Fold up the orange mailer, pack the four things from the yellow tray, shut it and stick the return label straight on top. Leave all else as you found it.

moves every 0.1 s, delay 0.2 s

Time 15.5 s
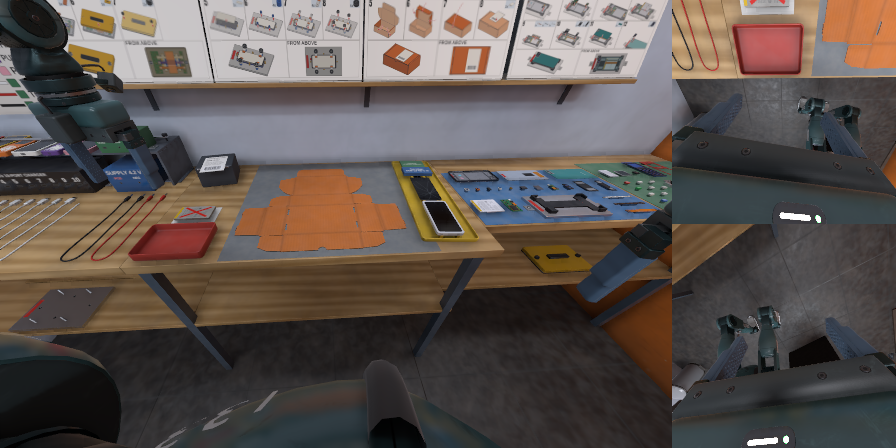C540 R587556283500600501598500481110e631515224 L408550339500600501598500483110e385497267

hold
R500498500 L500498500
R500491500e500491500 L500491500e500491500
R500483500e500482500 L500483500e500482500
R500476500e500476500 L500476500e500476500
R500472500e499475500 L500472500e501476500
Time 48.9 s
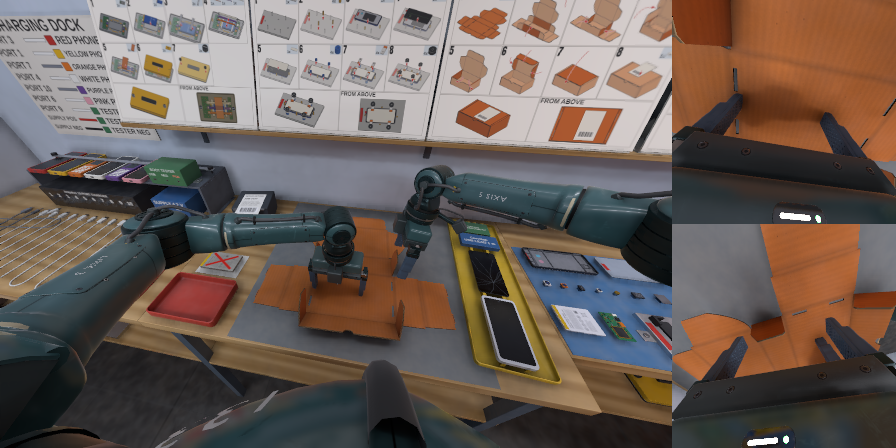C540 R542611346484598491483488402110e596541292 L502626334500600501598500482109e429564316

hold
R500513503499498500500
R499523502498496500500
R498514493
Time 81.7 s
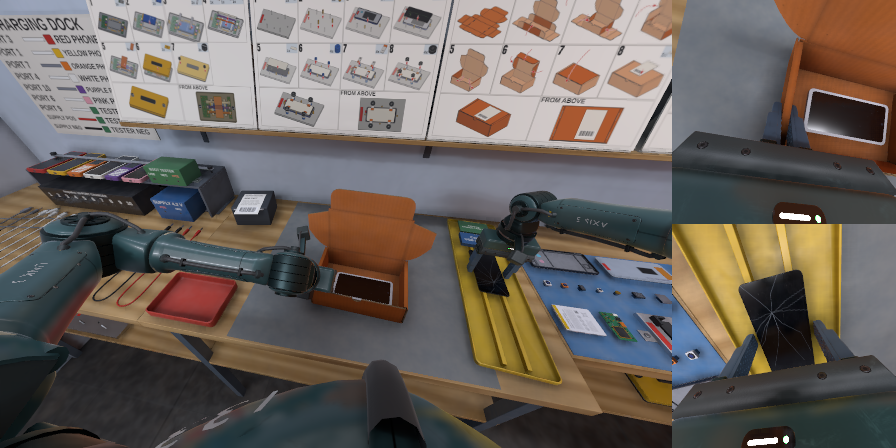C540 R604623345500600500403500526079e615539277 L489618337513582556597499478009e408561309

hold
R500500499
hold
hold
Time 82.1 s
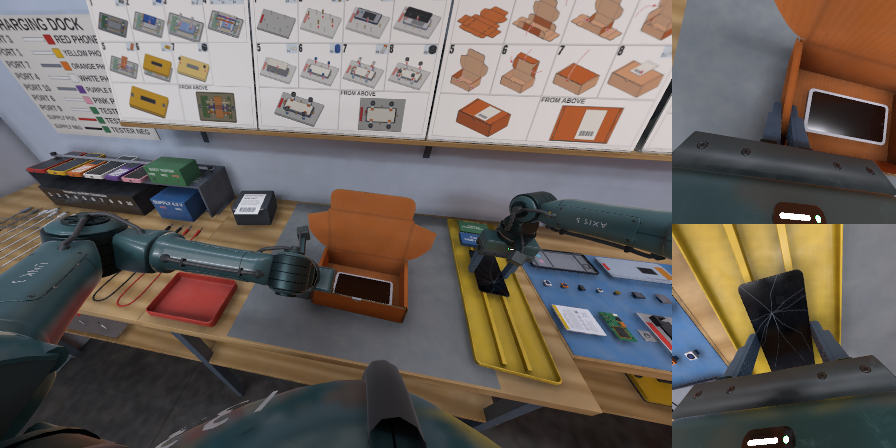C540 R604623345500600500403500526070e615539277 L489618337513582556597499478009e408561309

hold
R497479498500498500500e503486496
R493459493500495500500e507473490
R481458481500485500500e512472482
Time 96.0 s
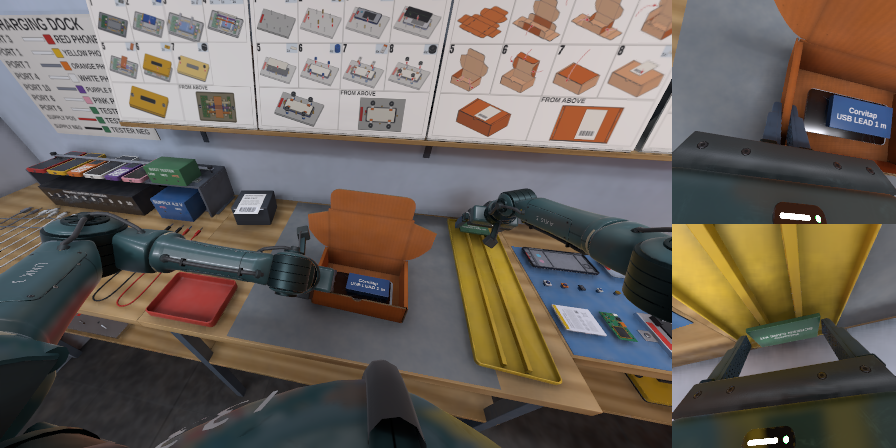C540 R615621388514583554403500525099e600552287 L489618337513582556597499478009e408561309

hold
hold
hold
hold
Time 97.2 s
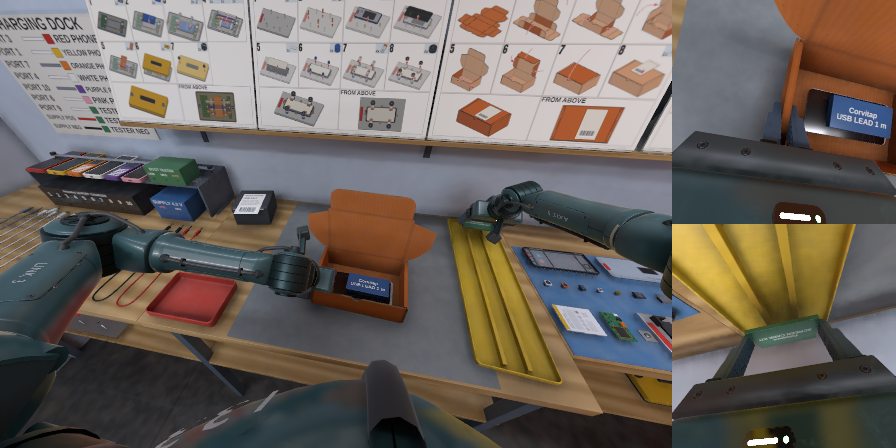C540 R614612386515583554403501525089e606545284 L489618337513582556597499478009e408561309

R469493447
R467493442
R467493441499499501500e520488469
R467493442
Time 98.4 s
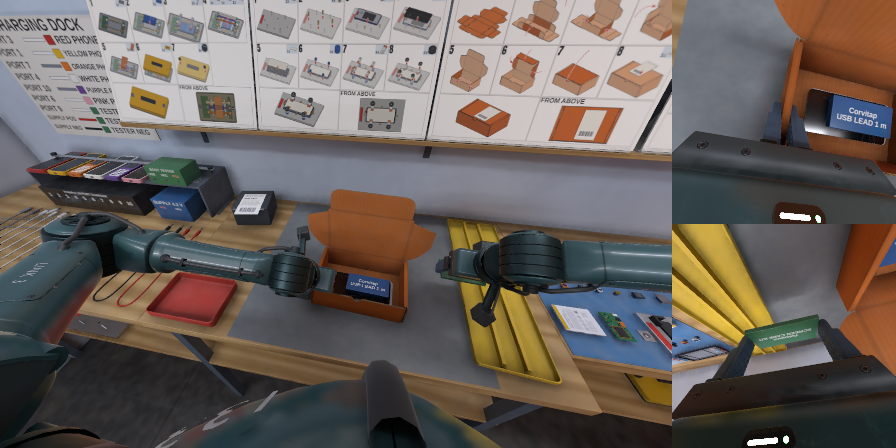C540 R568601328514583555403500525089e623529265 L489618337513582556597499478009e408561309

R436497509e446501546
R440504516e446506539
R445515519e449512532
R460529515e457521523
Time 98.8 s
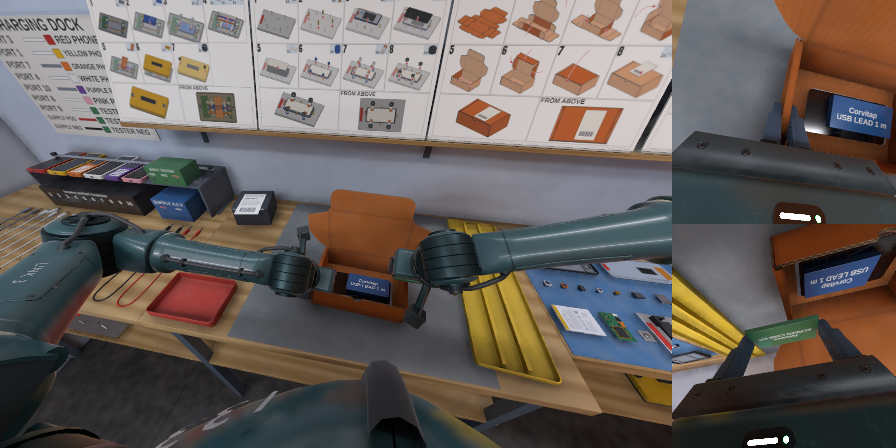C540 R541600328514583554403501524089e603528286 L489618337513582556597499478009e408561309

R479543508e475530513
R495543502e490527506
R501529500
R502513500500500501510
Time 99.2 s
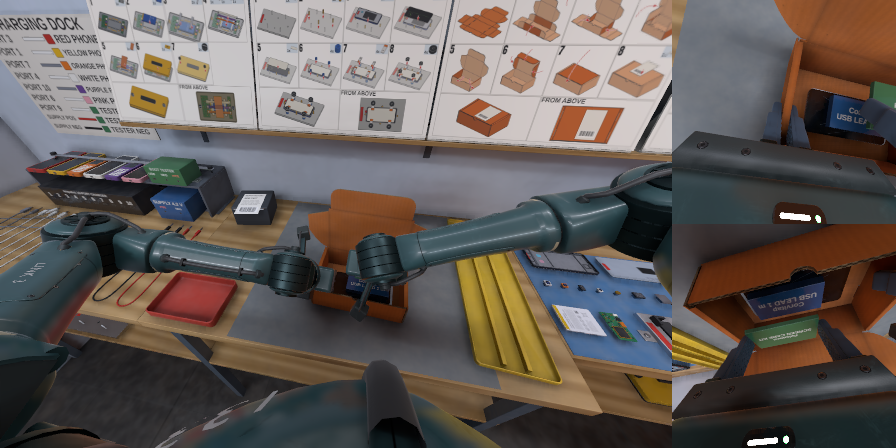C540 R524610334514583554403501524089e585536296 L489618337513582556597499478009e408561309

R501505500
R501502500500500500500
hold
hold
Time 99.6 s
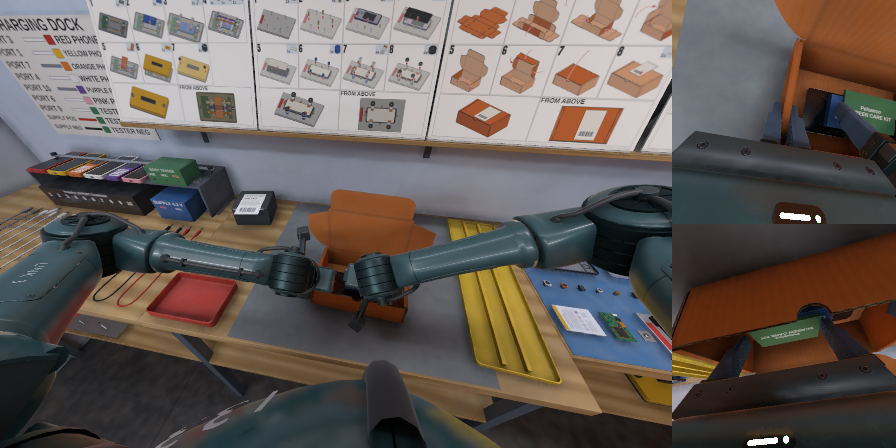C540 R524618334513583554403500524099e584541297 L489618337513582556597499478009e408561309

hold
R500485495
R499468491
R501458490
R506460490499502501500e513473493
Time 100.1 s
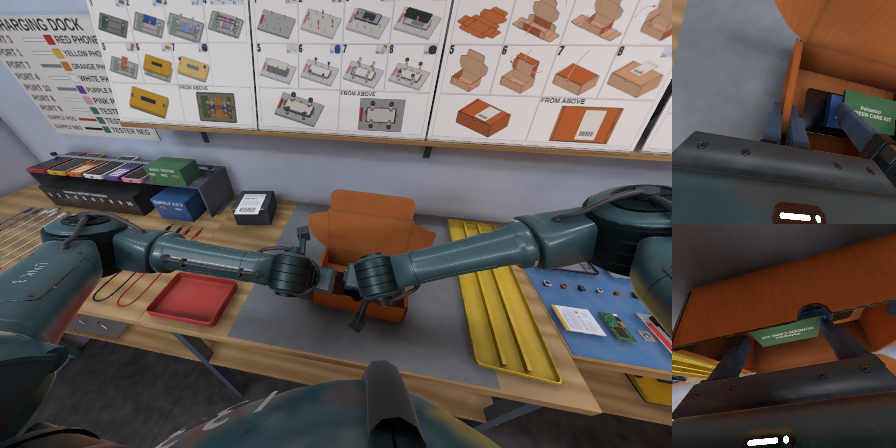C540 R523614333513583554403500524099e585538296 L489618337513582556597499478009e408561309

R513464491492509512500
R519469492484517525460
R525473494479523534460
R528477496477526537460
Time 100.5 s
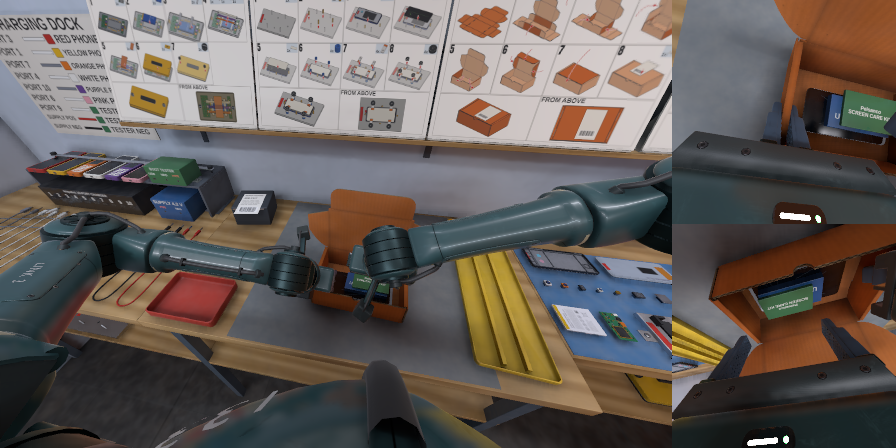C540 R526599329510586550404495529099e592530293 L489618337513582556597499478009e408560309

R529477498477527538460
R529476499477527538460
R528474501476527538460
R525473506476527538500
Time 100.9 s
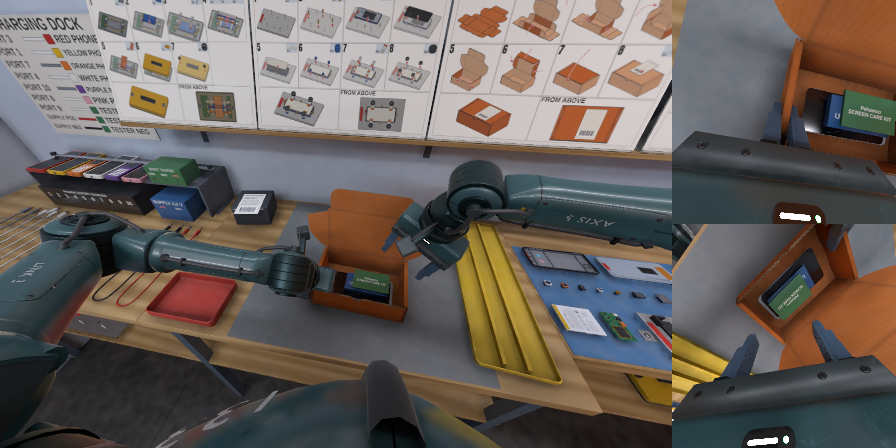C540 R537589327476594524432466565071e615535276 L489618337513582556597499478009e408560309

R518472517477526538500
R511472528477526538500
R503473537477526538500e499514500
R496477538478524535500e495515506
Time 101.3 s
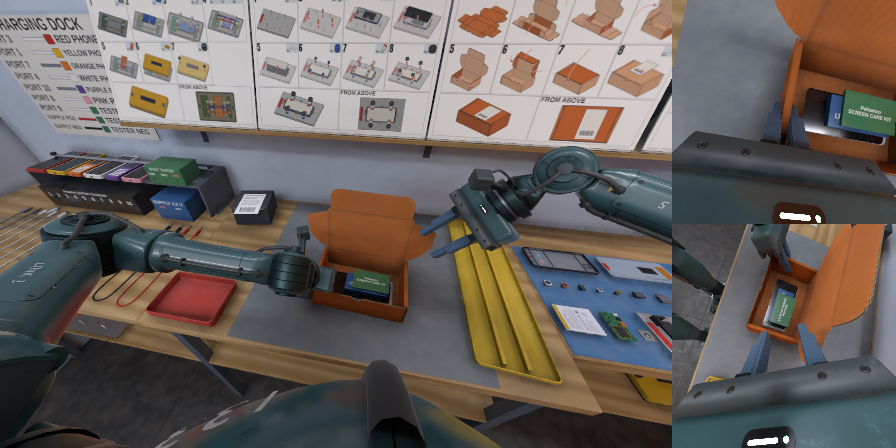C540 R548576332430570513490473596031e626545261 L489618337513582556597499478009e408560309

R485488528486516523500
R477501514
R474506506
R477506504502500499500
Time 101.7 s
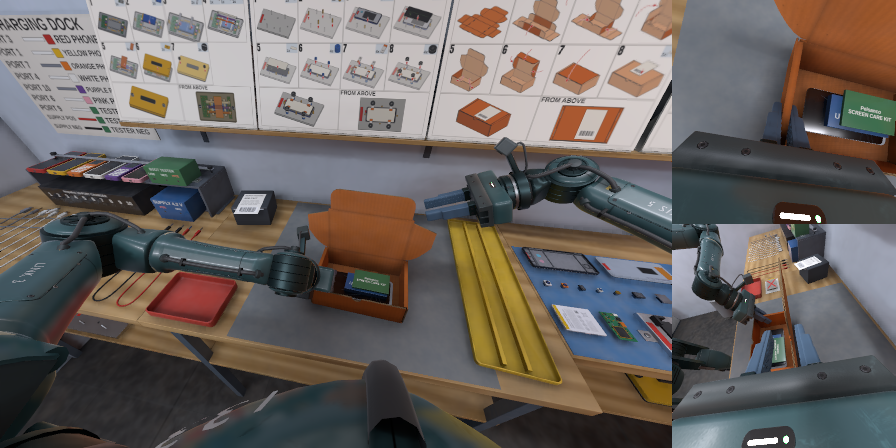C540 R545569345411541522524501597031e623549265 L489618337513582556597499478009e408561309

R485504502509500498500
R494502499520500495469
R499501495532500492500
R498502492542500490500
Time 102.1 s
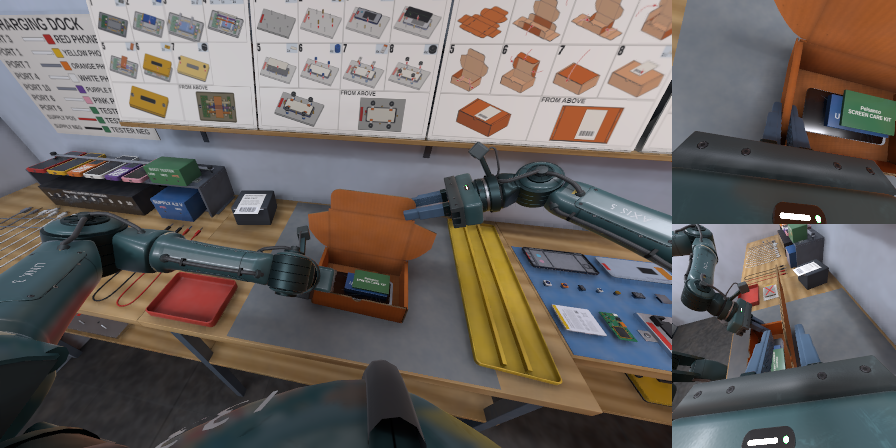C540 R537571346412540525524491597031e622551266 L489618337513582556597499478009e408561309

R498504491548500489500
R498506491550500488500
R499505495547501489500
R499504496543501490500
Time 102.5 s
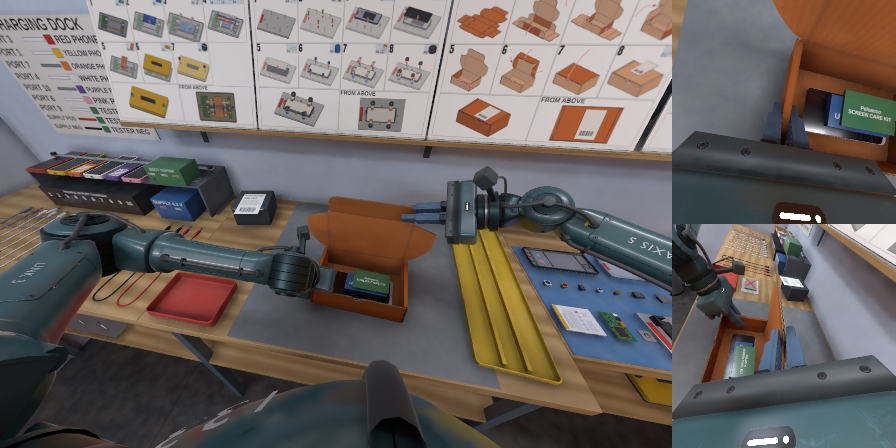C540 R536572343417533544519442579005e626554258 L489618337513582556597499478009e408561309

R499504497541501491500
R499504498541500491500
R499505499540501491500
R500505500542501491500
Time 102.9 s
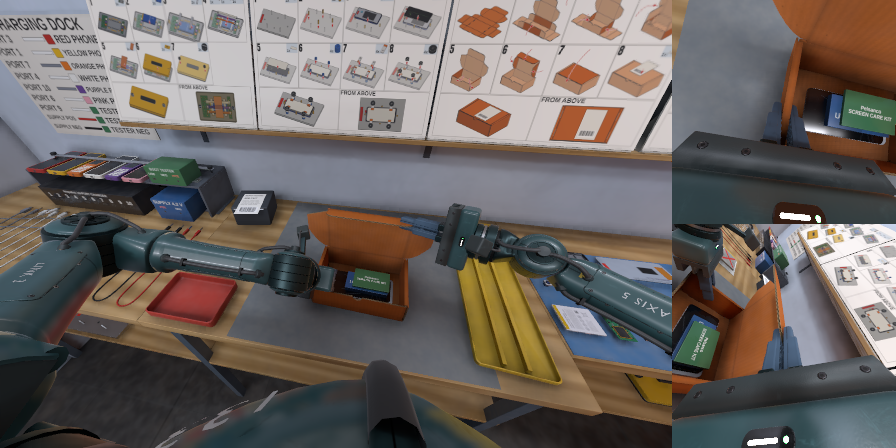C540 R536575341420513559507405529002e625569249 L489618337513582556598499478009e408561309

R502506502543501491500
R503505503542502492500
R502504503537502493500
R502501503526502495500
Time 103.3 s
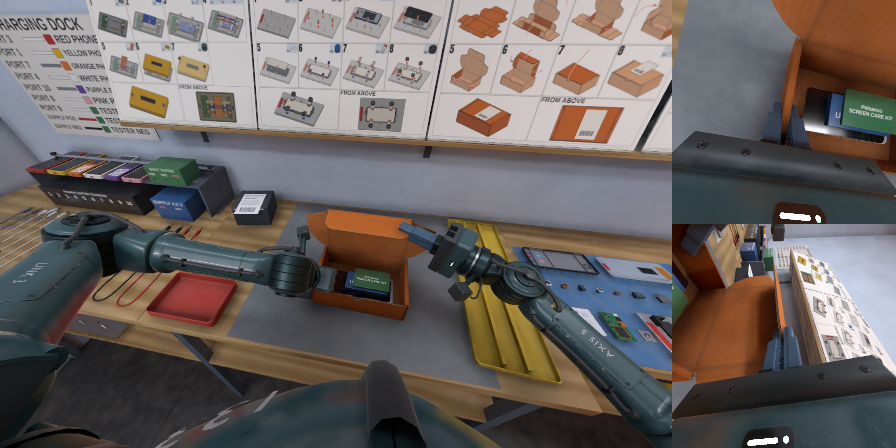C540 R535580341419487558491406466002e603601239 L489618337513582556598499478009e408561309

R501499502
R500496500499501502540
R499492498488501504540
R501488497480500506540
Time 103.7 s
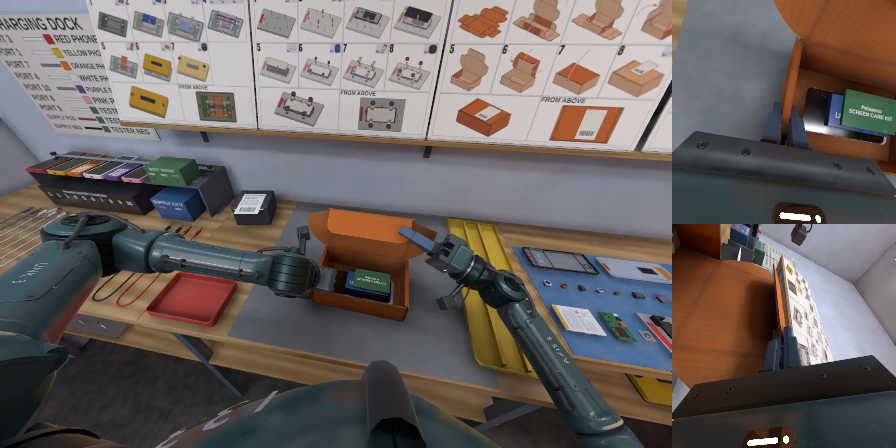C540 R536581341418477553485420442002e595606239 L490618337514581556597499477009e408561309

R505490497475500507540
R507493498479500506534
R504496498489500503500
hold
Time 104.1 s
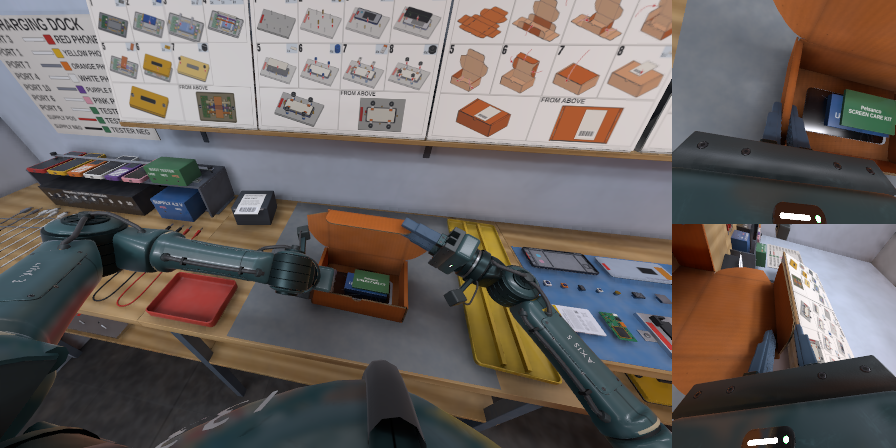C540 R537577340420487559492406468035e609596239 L489618337513583555598500478009e408560309

hold
hold
hold
hold
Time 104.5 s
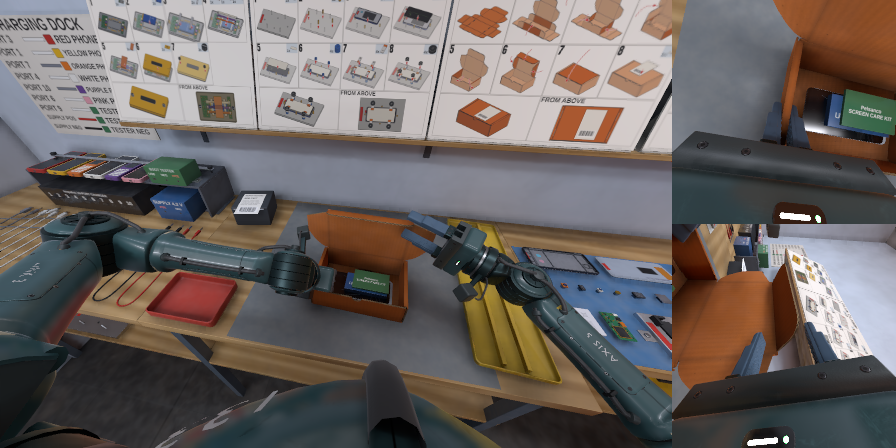C540 R538576340421489560494404473056e610595239 L489618337513583555598500478009e408560309

R521500496501495498500
R542499491504488493500
R551501489510482480500
R547505492516477467500
R541514503519475460500
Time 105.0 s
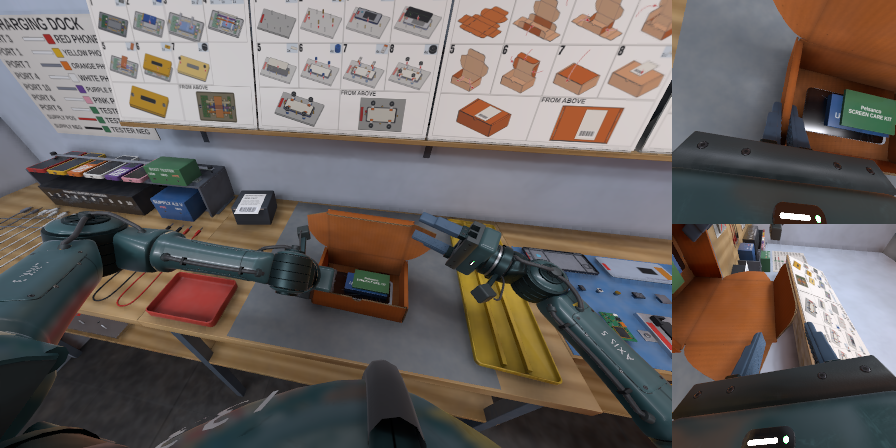C540 R546576338416491553492405471056e613593238 L489618337513583555598500478009e408560309

R534522515519474459500
R524527524518475459500
R516528529519475459500
R507528531519475459500
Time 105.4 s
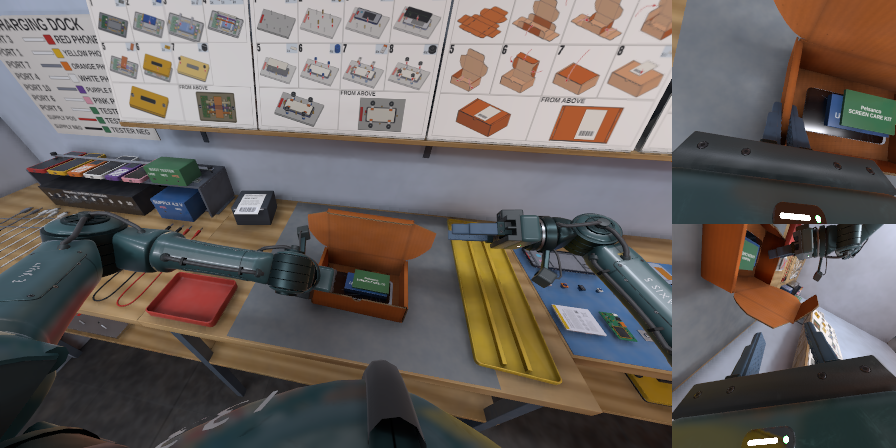C540 R563581339407528524463428441056e618580252 L489618337513582555597500478009e408560309

R500527530519475459500
R491526521519475459500
R483524511518477461500
R479518501512485473500
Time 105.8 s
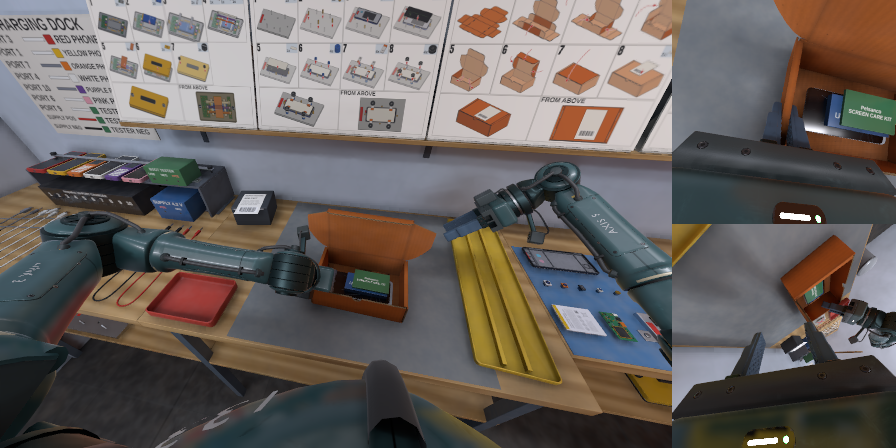C540 R567593351432573507461472413056e610568274 L489618337513583555597500478009e408560309

R479511492
R484505484502500507500
R487500480504500519500
R484494480506500526500
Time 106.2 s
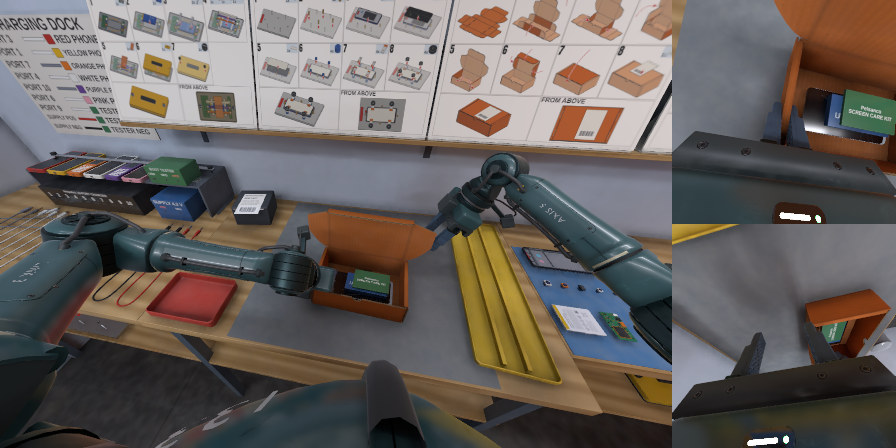C540 R559600352462592510476500403056e608567277 L489618337513583555598500478009e408560309

R478489482506500527500
R474485489505500522500
R471483495503500516500
R471483503501500509500
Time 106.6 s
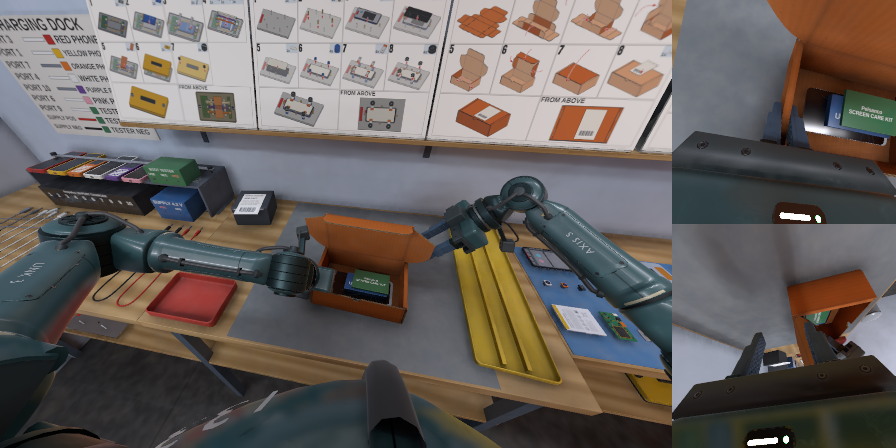C540 R552598344433573516476500403055e613575265 L489618337515582556597499477009e407560308

R473486508500500504460
R480491507500500502460
R488496504500501501460
R494498501500501500460
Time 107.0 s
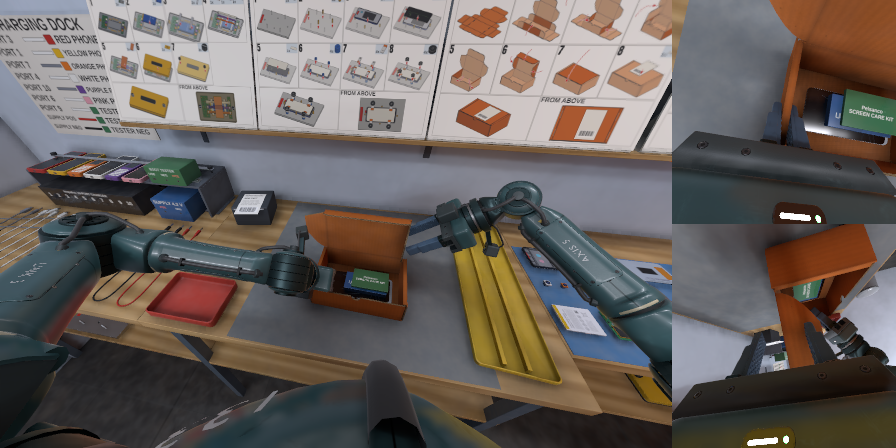C540 R542593345426565518477500403051e610576268 L489618337512582555598500479009e408560309

R495498501500500500467
R496499501500500500500
hold
hold
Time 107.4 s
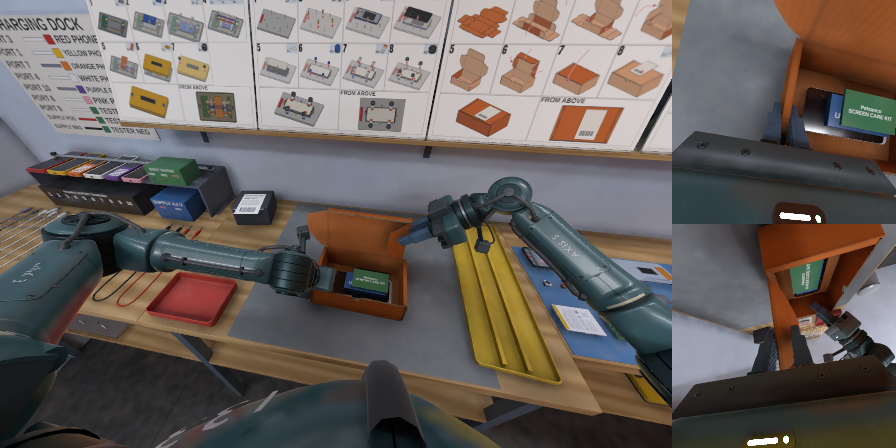C540 R538591346426564518476500403011e608576270 L489618337512582555598500478009e408560309

hold
L501500500
hold
L501500500501500499515
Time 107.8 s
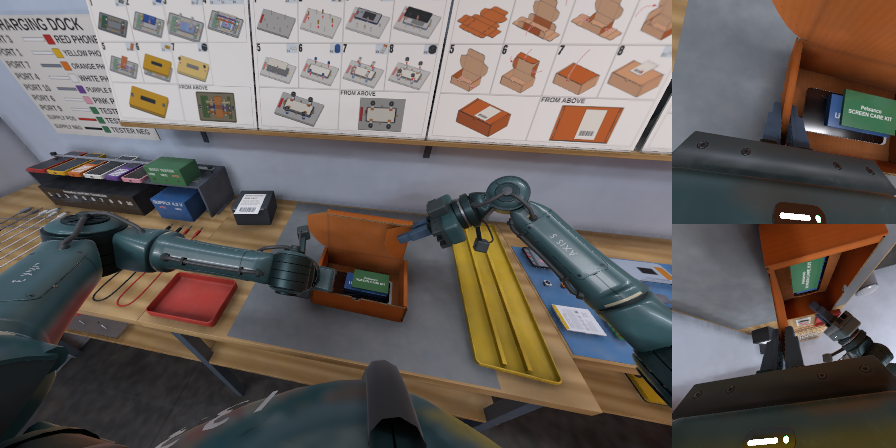C540 R538591346426565517477500403005e608576270 L489618337513582555597500478009e408560309

hold
hold
R501500500
L500496500499500501500
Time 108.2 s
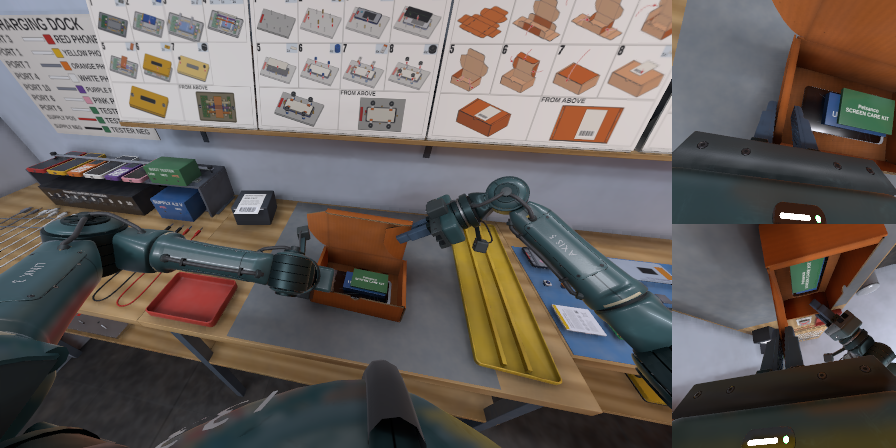C540 R538591346426564518476499403005e608576270 L489618337513582556597499478024e408561309

L500478499495501502500e500483505
L499459500491502502500e497469506
L487457507484503501500e486466498
L474466515477504500540e475473489
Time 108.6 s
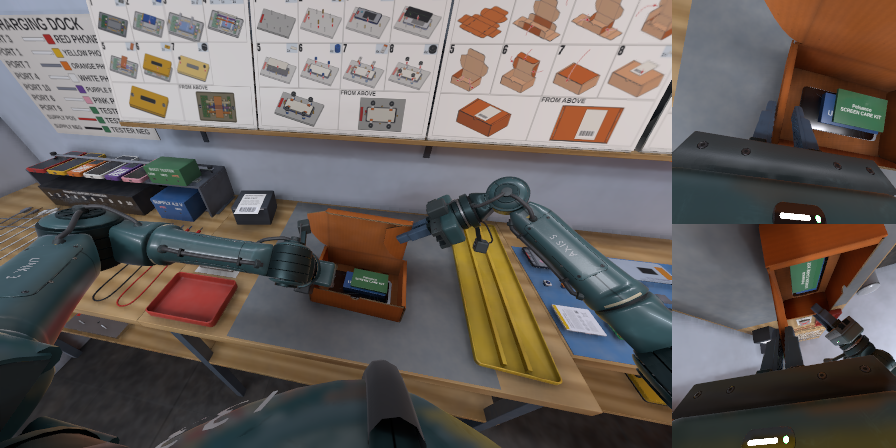C540 R538592346426564518476500403005e608577270 L489610337513586550597499476024e408554310

L461481526474503498540e472482484
L455495534474503497540
L459503541476502496540
L469506543479501497540
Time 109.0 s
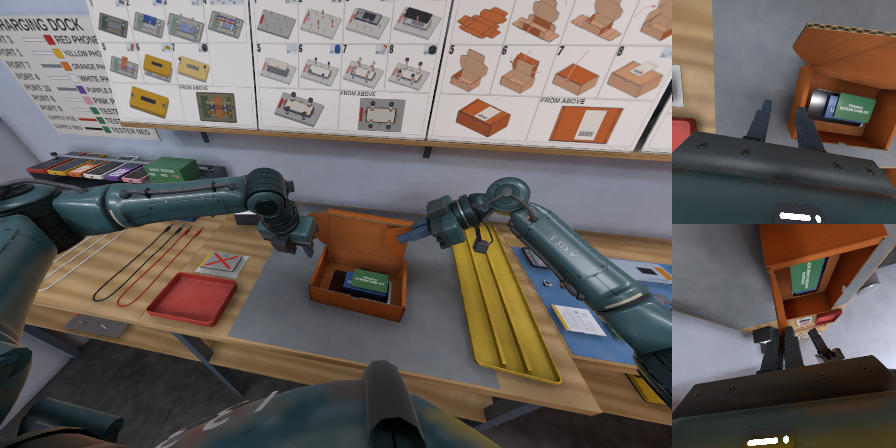C540 R538591346426564518476500403005e608577270 L475600347517597517596488474042e398546305

L483506546484501497539
L501504549491500497500
L516503536497500497500
L524503512500500497500
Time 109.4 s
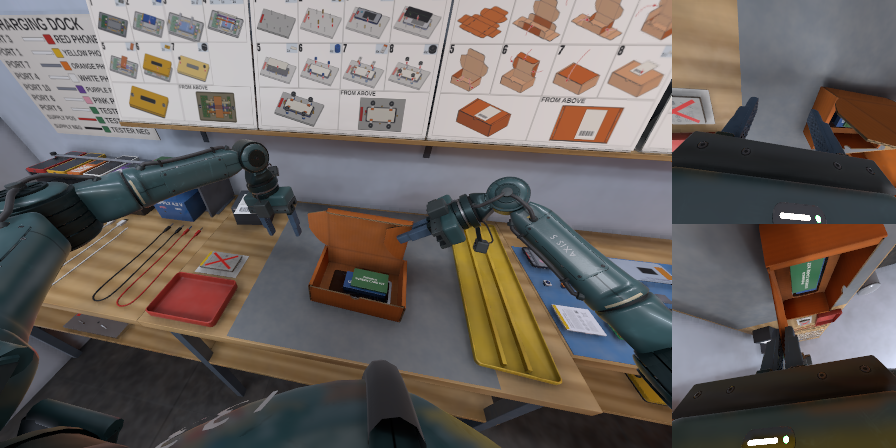C540 R538591346426564518476500403005e609576270 L467602366523597494594476476078e408548311

L519505488500500495500
L510507470498500490500e477508487
L504507465497500489500e470507482
L506506468
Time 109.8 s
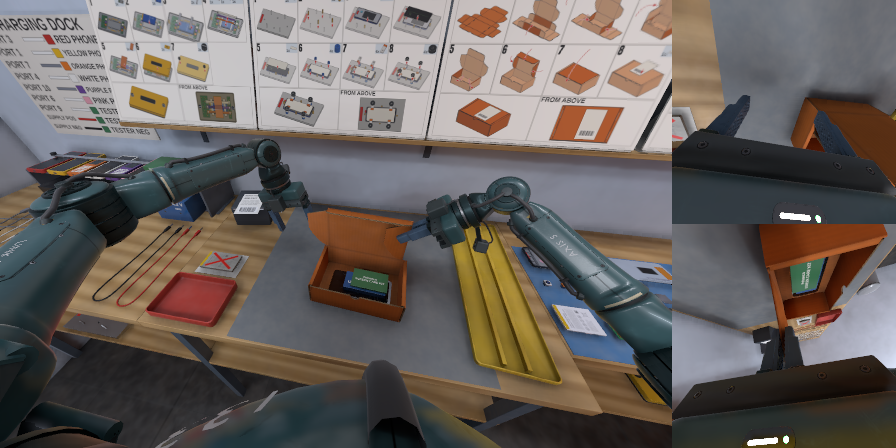C540 R538591346426564518476500403005e608576270 L474604364531595492592468477090e409550311

L512509474
L516516478500500500500
L514516484
L508510491
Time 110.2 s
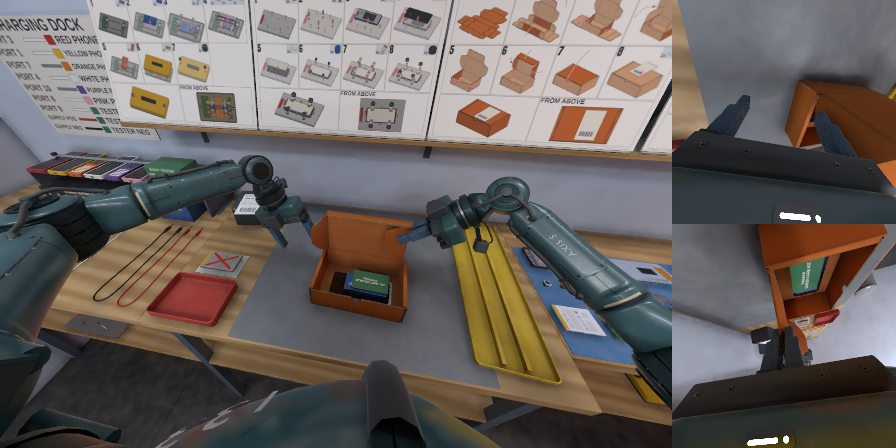C540 R538592346425564517478499403005e608577270 L478608353537592491590462478090e403553308

L503503497500501500500
hold
hold
L501506498
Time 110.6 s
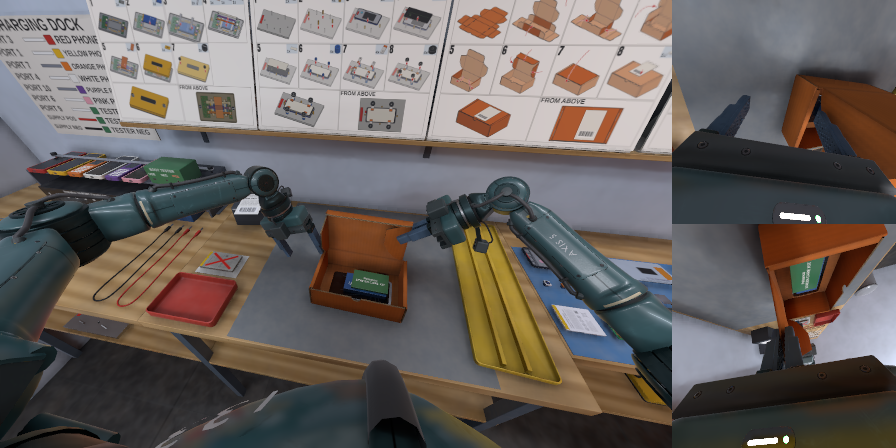C540 R538592346425564517478499403005e608576270 L480610351537592491590462478090e403554307

L501512496
L500519497
L500521500
L500515500
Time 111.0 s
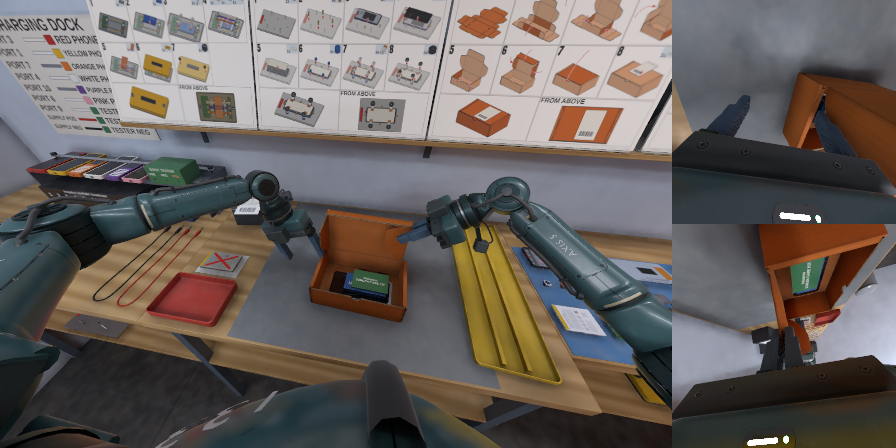C540 R538592346425564518477499403005e608577270 L480614350537592491590462478090e403556307

L499514500
hold
hold
R497499498500501498540
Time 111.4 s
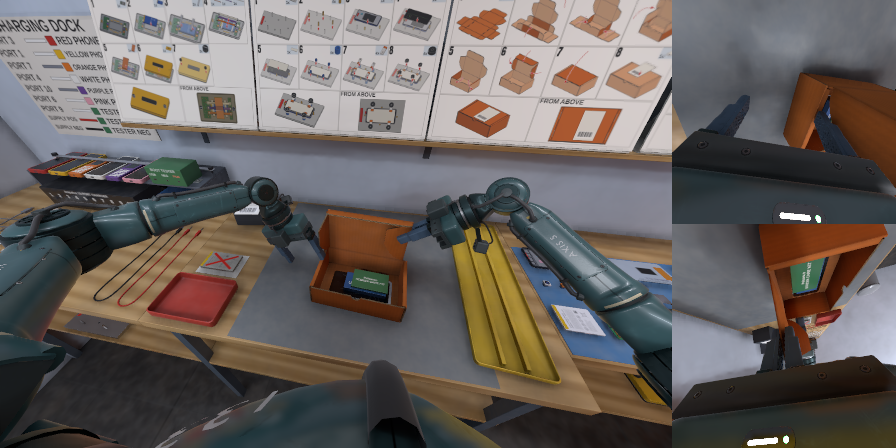C540 R538592346426564518476500403005e608577270 L481615350540591491588459477091e403557307

R495498495500501496540
R493497493500501495540
R494497494500501495540
R494498494500500495536
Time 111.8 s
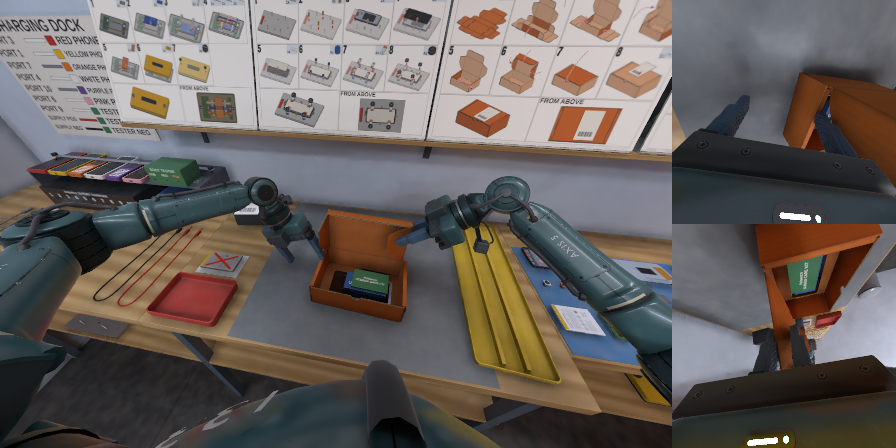C540 R537591344428567519476501403022e609576270 L481615350541591491588458477091e403557307

R492496494497500494539
R482485498485499488500
R471474500472498481500
R462474492468495477500
